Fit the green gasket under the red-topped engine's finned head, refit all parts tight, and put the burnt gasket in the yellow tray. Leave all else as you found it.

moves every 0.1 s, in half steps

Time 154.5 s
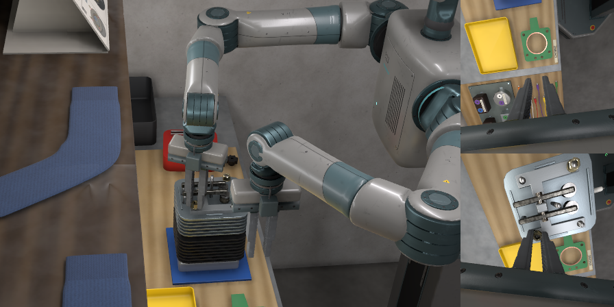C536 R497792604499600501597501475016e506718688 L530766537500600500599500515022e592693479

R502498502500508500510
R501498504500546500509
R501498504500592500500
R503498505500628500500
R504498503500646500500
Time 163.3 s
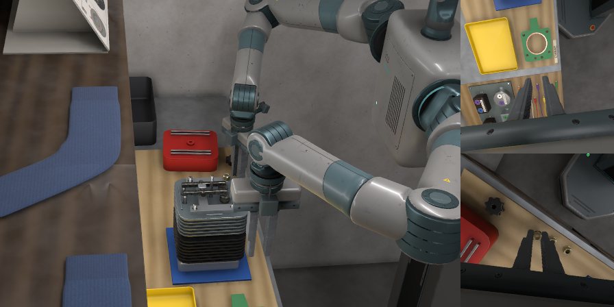C536 R526839694500600502557501418016e542740770 L530766537500600500599500515022e592693479

R503536505
hold
hold
hold
hold
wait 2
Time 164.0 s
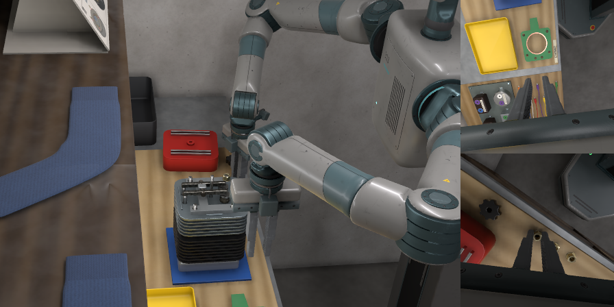C536 R526844695500600502557501418016e542742770 L530766537500600500599500515022e592693479

R502498500500500500511
hold
hold
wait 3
R502478500
R502456500500502502500
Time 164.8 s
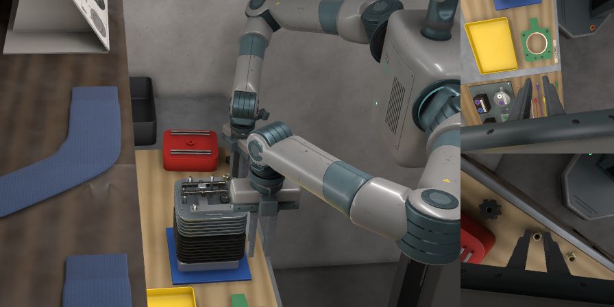C536 R526844695500600502557501418027e542742770 L530766537500600500599500515022e592693479

R501432494500512502500
R500418484500528500500
R496412471500560500500e479472489
R494410459500590500497
R492414448500616500500
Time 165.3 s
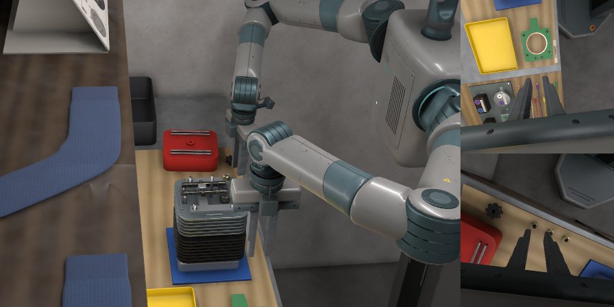C536 R526829691500600502534502406024e541737770 L530766537500600500599500515022e592693479

R493418442500632498500
R493420440500642498500
R493422438500646500500e460502455
R493422438500646500500e459498453
R491422438500648500500e457494449
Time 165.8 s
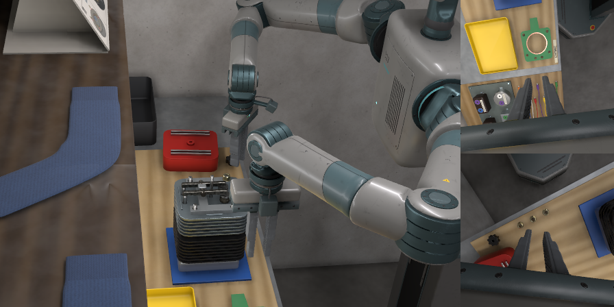C536 R524813680501600501446502416024e534737763 L530766537500600500599500515022e592693479

R490422436500648500500
R490422436500648500500
R492422436500648500500
R491422438500648500500
R492422436500648500500e455484434
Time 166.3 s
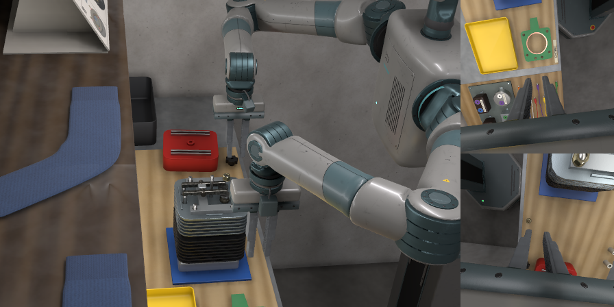C536 R522799667502600500400502498024e526736753 L530766537500600500599500515022e592693479

R490424436500646500500
R490426432502646500500
R489430429502648500500
R487434425502648500500
R488440423500648500500e460472417
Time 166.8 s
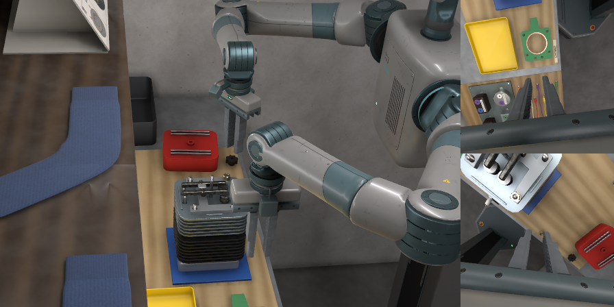C536 R519785654501600499443501582024e517732738 L530766537500600500599500515022e592693479

R486448417500644502500e459448413
R487460415500638500500e461432413
R486480417500616500500e466434418
R489500427500590500500
R492522448500558502500
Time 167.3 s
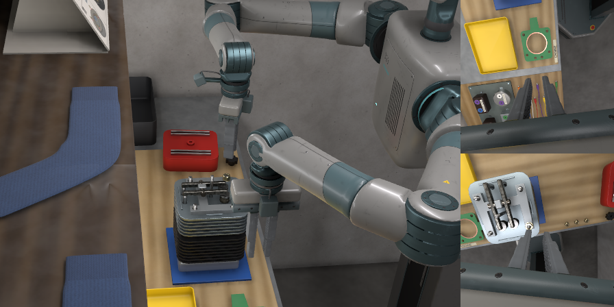C536 R516778638500600499525501597024e510722722 L530767537500600500599500515022e592694479

R496536471
R499532492
hold
hold
hold
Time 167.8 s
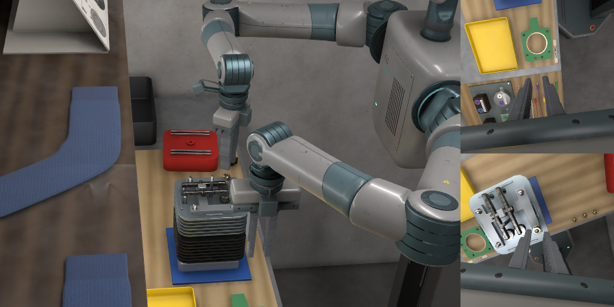C536 R516783634499600499538501593024e509724719 L530766537500600500599500515022e592694479

hold
R502512500500500498500
R502526500
R502540500
R502546502
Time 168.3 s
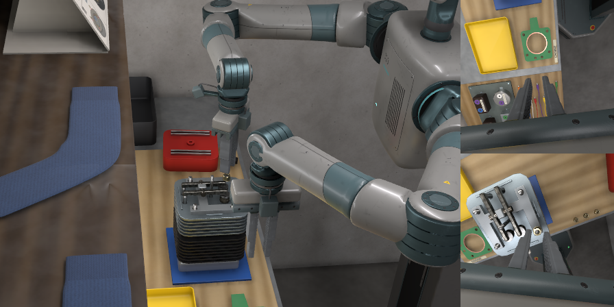C536 R516786634500600500538500593024e509726719 L530766537500600500599500515022e592694479

R502542502
R502534502
R502520502
R502510502500498500476
hold
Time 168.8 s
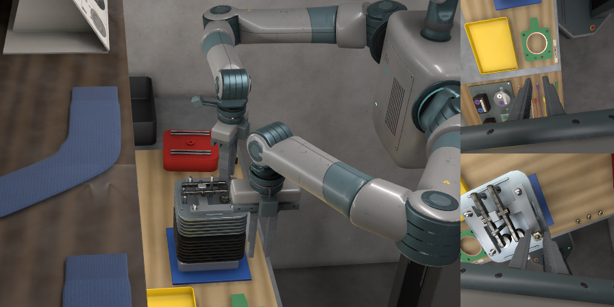C536 R515793634500600500537500593016e510730719 L530766537500600500599500515022e592694479

R502500500
R502500500500500500500
R502500500500492500500
R502500500500454500500
R502500500500408500500
R502500500498370500500e498480500
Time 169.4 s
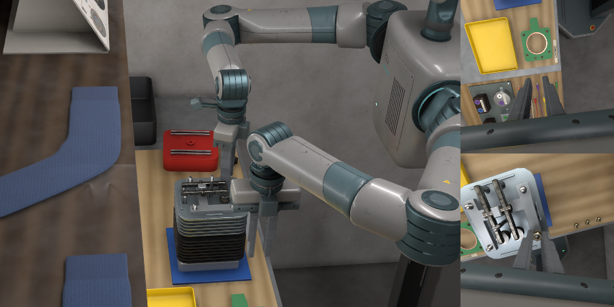C536 R515793634500600500520500598016e510730719 L530766537500600500599500515022e592694479

R502500500498352500500
R502500500498346500500
R502500500498344500500
R502500500498344500500
R502500500498342500500
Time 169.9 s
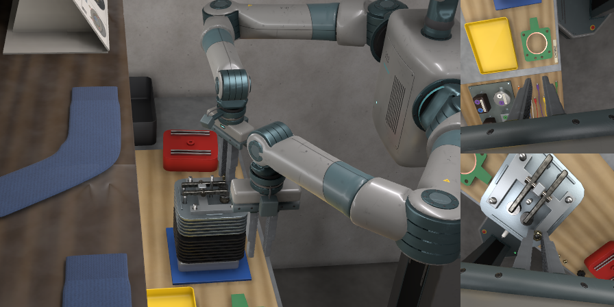C536 R515793634500600500428500570016e509725718 L530766537500600500599500515022e592693479

R502500500498342500500
R502500500498342500500e498482502
R502500500498342500500
R502500500498342500500
R502500500498342500500
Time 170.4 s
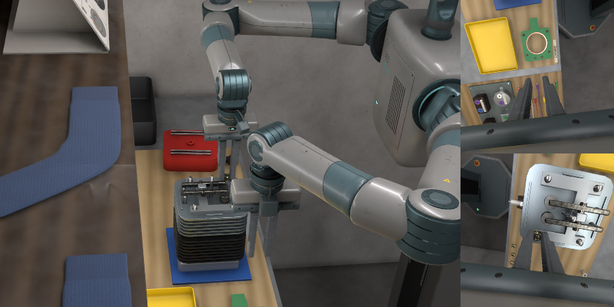C536 R515793634500600501402500482016e509722718 L530766537500600500599500515022e592693479

R502500500498344500500
R502500500500344500500
R502500500500342500500e498484500
R502500500500342500500
R502500500500342500500
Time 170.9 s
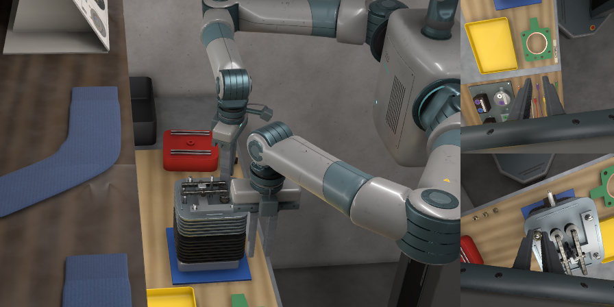C536 R516793634500600500476500403016e509719718 L530766537500600500599500515022e592693479

R502500500500344500500
R502500500500344500500
R502500500500342500500
R502500500500342500500
R502500500500342500500e498484498
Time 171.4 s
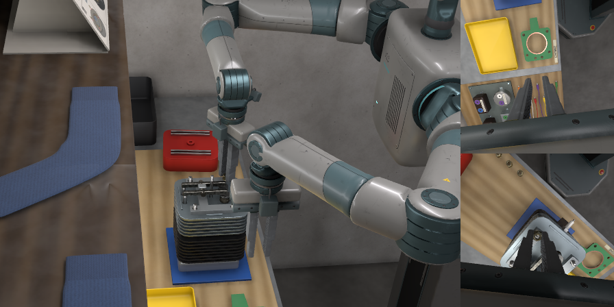C536 R516792634499600500572501431016e509717718 L530766537500600500599500515022e592693479

R502500500500350500500
R502500500500390500500
R502500500500434500500
hold
hold
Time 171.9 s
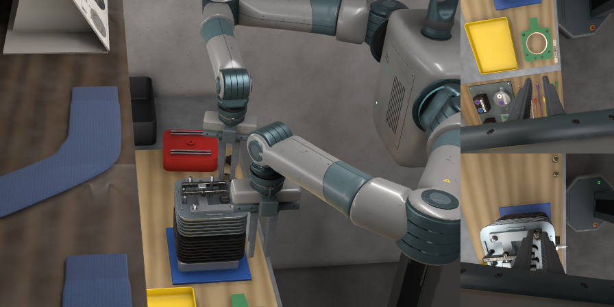C536 R515792634499600500600501492016e508714718 L530766537500600500599500515022e592693479

hold
hold
R502498502
hold
hold
hold
R502498502500500500500
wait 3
R502498502500508500510
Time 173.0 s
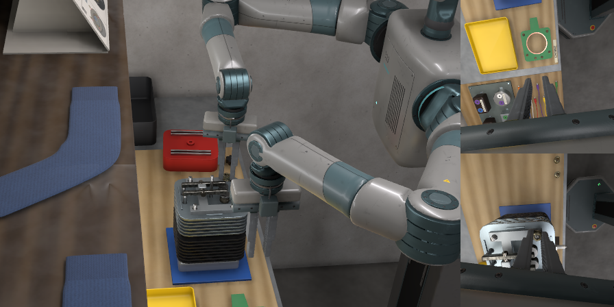C536 R515792634499600500600501494016e508714718 L530766537500600500599500515022e592693479

R502498502500546500509
R502500500500588500500
R502500500500624500500
R502500502500644500500
R502498502500652500500
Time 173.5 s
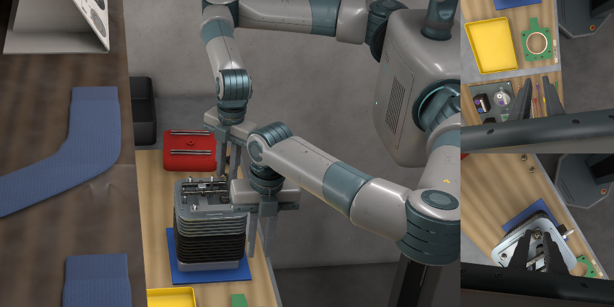C536 R515793634500600500576501435025e508716718 L530766537500600500599500515022e592693479

R502498502500654500500e500512498
R504500503500656500500
R502500502500656500500
R502498502500656500500
R502498502500656500500
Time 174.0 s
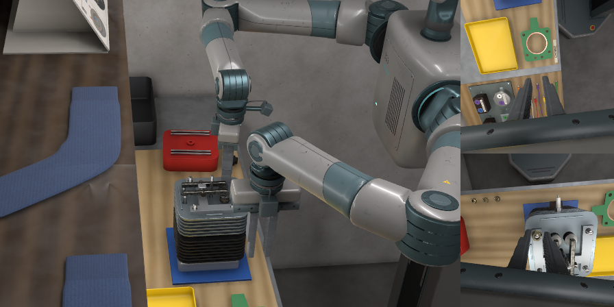C536 R515793634500600501483501402025e509719718 L530766537500600500599500515022e592693479

R504498503500656500500
R504498503500656500500e502512500
R502498502500654500500
R501500504500654500500
R502500502500656500500
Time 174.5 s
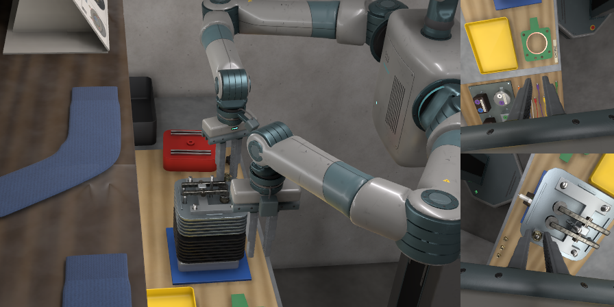C536 R515793634501600500406501465025e509722718 L530766537500600500599500515022e592693479

R502500502500656500500
R502498502500656500500
R502498502502656500500e502518500
R502498502502656500500
R502498502502656500500
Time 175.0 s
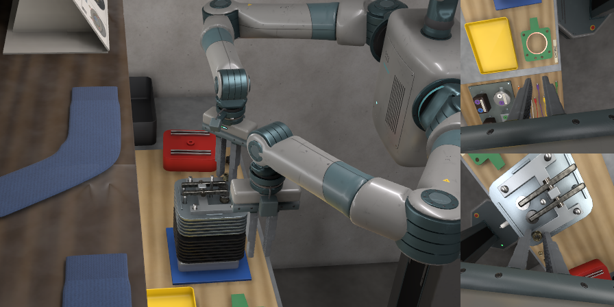C536 R515792634501600500422501563025e510725719 L530766537500600500599500515022e592693479

R504500503500656500500
R502500502500656502500e502516500
R502498502500656502500
R502498502502656500500
R504498503500654500500
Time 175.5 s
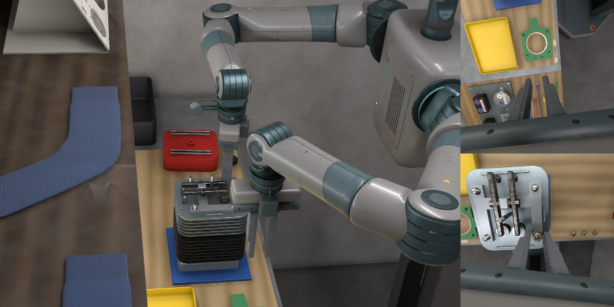C536 R515793634500600500515500599025e510729719 L530766537500600500599500515022e592693479

R504498503500622500500
R502498502500576500475
R502498502500504500500
R502498502500434500500
R502498502500384500500
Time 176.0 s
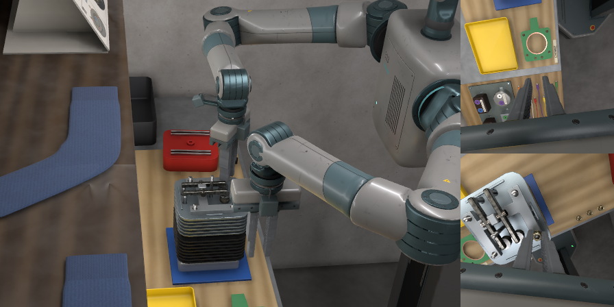C536 R516793634500600500537500593016e510731719 L530766537500600500599500515022e592693479

R502498502500358500500e496476501
R502498502500348500500
R502498500498346500500
R502498500498344500500
R502498500498344500500
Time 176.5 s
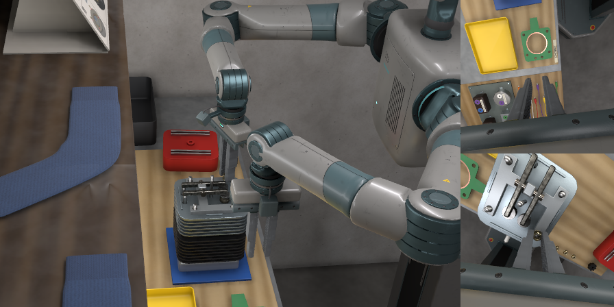C536 R516793634500600500441500581016e510727719 L530766537500600500599500515022e592693479

R502498500498344500500
R502498500498344500500e496478497
R502498500498344500500
R502498500498344500500
R502498500498344500500
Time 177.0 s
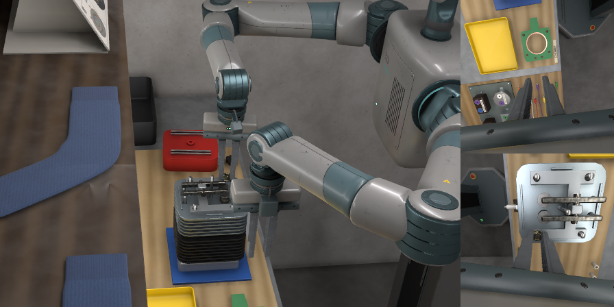C536 R515792634500600501400500490016e509723718 L530766537500600500599500515022e592693479

R502498500498344500500
R502498500498344500500
R502498500500344500500e498484500
R502498500500344500500
R502498500500344500500
